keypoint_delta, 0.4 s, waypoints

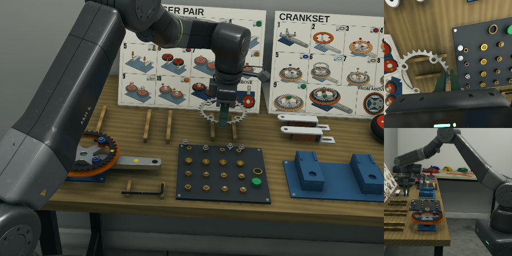R 119 673 1006, 0 100 0, -9 0 -100, 10. Base. Camera 737, 3 57 82, 100 -5 0

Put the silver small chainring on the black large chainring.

R462460471494500490505500511 B500500500
